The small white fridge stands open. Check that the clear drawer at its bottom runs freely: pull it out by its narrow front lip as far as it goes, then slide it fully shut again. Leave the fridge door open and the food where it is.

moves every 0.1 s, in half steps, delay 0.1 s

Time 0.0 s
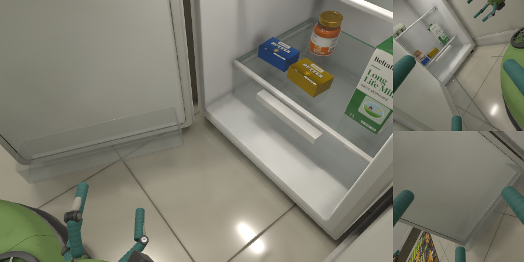C551 R459597298494507600592540503102e441526236 L347585333599507488487513402102e292531291

hold
R511506510496504499500
R532516525490508499500
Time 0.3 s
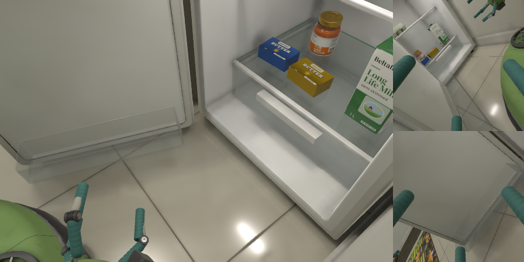C551 R459597298494507600592540503102e441526236 L347585333599507488487513402102e292531291

R558526547480516496500
R578534562472522495500
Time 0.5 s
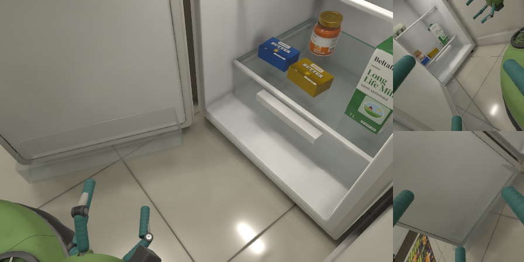C551 R462598301497510599592540499102e441526236 L347585333599507488487513402102e292531291

R590536572468526494500
R595536576466526493500
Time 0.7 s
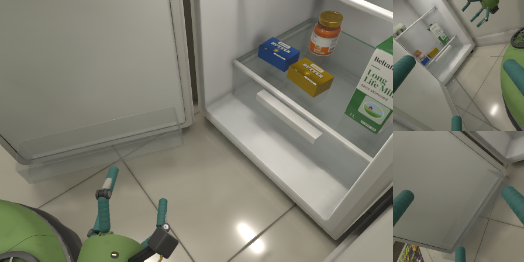C551 R469601307504519598592537489102e442526237 L347585333599507488487513402102e292531291

R596532579466526493500
R596528579465526492500
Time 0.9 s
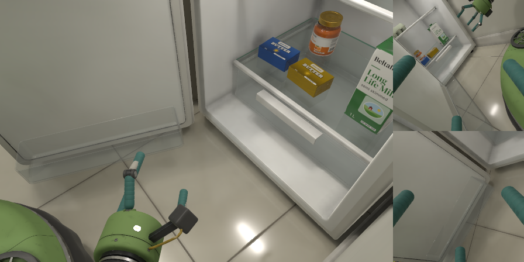C551 R477604313512528595592534479102e443527238 L347585333599507488487513402102e292531291

R592524577465526492500
R593520575463526492500
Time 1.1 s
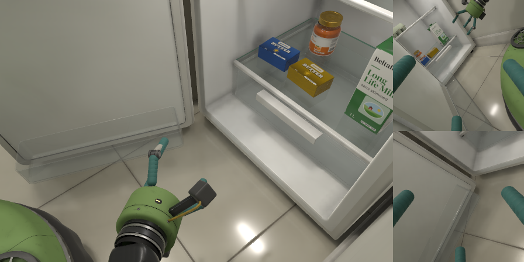C551 R485607320520537591590529468102e445527241 L347585333599507488487513402102e292531291

R591514575463526492500
R591508575463526492500
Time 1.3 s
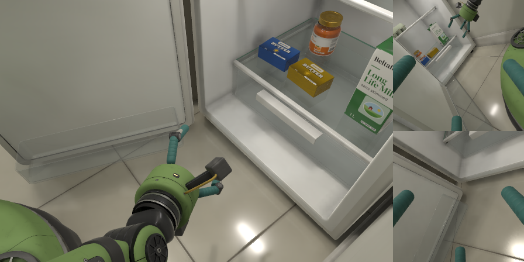C551 R493608327527546584588523459102e448528245 L347585333599507488487513402102e292531291

R588502576463524492500
R588496576463524492500
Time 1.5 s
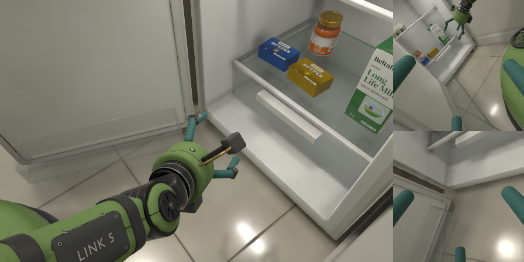C551 R501609334535554577585516450102e450528250 L347585333599507488487513402102e292531291

R586490575463524492500
R585484575463524492500
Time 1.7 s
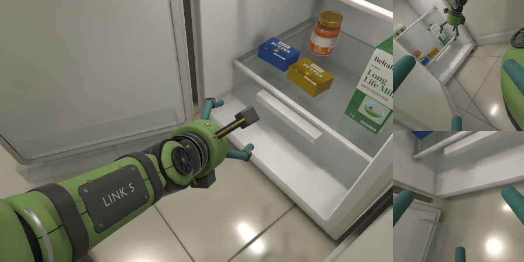C551 R509609341541561568582508443102e454528257 L347585333599507488487513402102e292531291

R581478572463522490500e538478614
R576474568465520490500e527474621
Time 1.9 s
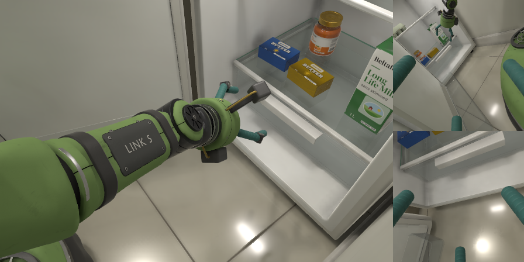C551 R516607348547567558578499437102e459526266 L347585333599507488487513402102e292531291

R563474557469516492500
R551476549475514494500
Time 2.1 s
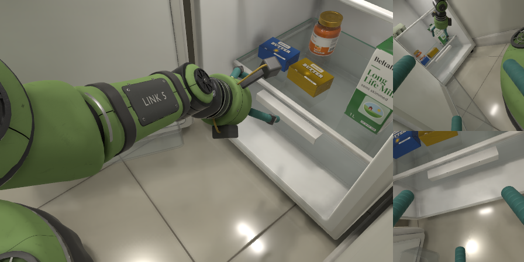C551 R523605354553570548574490433102e461524276 L347585333599507488487513402102e292531291

R534482530483508494500
hold
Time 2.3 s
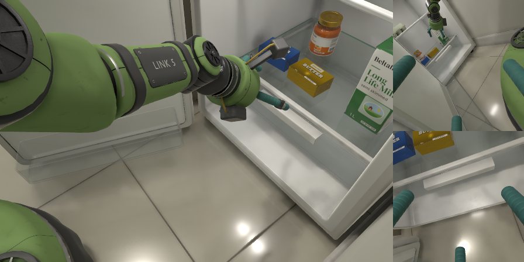C551 R527603358556573540571484431102e462522286 L347585333599507488487513402102e292531291

hold
R499500502
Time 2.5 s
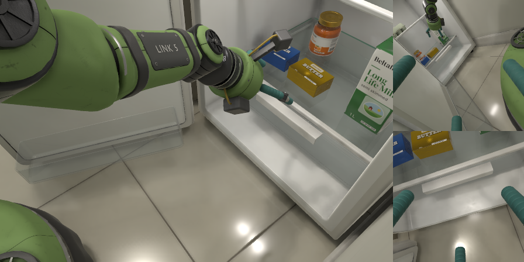C551 R528602359557573538570481431102e463520291 L347585333599507488487513402102e292531291

hold
hold
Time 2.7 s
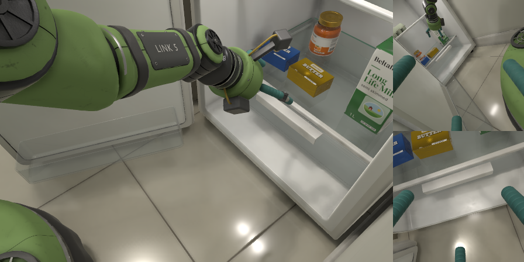C551 R528602359557573538570481431102e463520291 L347585333599507488487513402102e292531291

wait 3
Re503508491 Le496506494
L500498500
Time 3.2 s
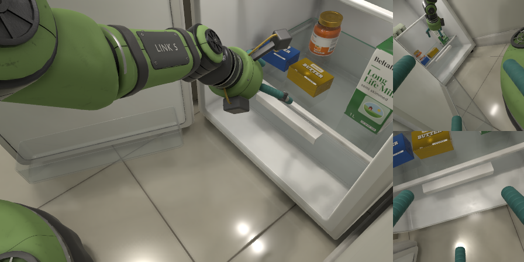C551 R528602359557573538570481431102e463520291 L347585333599507488487513402102e292531291

R501498498e507518479 Le491514484
Re508522477 Le489516484
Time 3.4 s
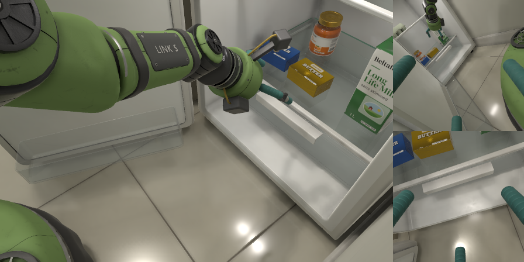C551 R528602359557573538570481431102e463521290 L347585333599507488487513402102e291531290

Re509526473 Le487520481
Re508528475 Le485522480
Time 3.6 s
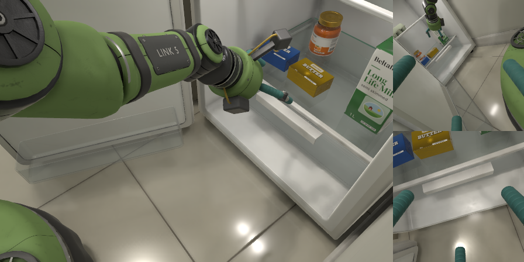C551 R528602359557573538570481431102e463522288 L347585332599507487487513402102e291533289

Re510528476 Le485524480
Re511530474 Le484526478
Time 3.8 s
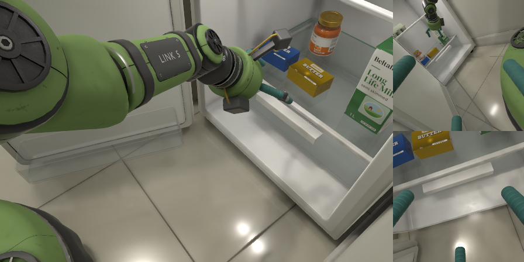C551 R528602359557573538570481431102e464525286 L347585333599507488487513402102e290534287

Re513532475 Le484528478
Re513534475 Le482530477
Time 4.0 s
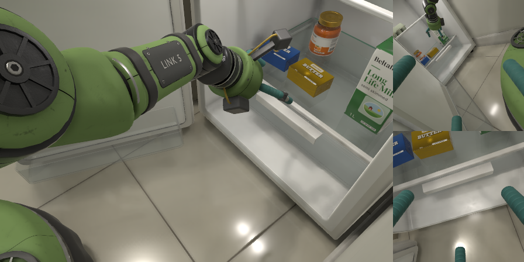C551 R528602359557573538570481431102e465527284 L347585333599507488487513402102e288537286

Re515536475 Le482532477
Re515536475 Le480534478
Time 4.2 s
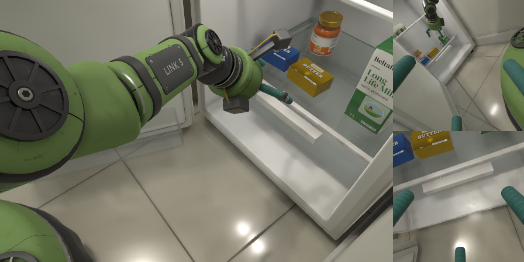C551 R528602359557573538570481431102e466530281 L347585333599507488487513402102e287539284

Re516538476 Le480536478
Re516540478 Le480538478
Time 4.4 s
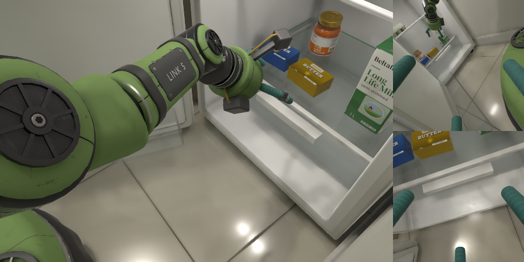C551 R528602359557573538570481431102e467533279 L347585333599507488487513402102e285542282

Re518540479 Le482540479
Re517540480 Le481540481
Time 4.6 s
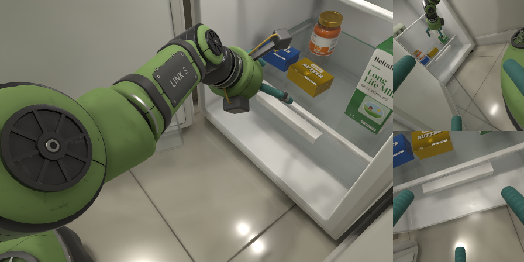C551 R528602359557573538570481431102e469537277 L347585333599507488487513402102e283545280

R502498501e516540482 Le480540483
Re516540484 Le480540485
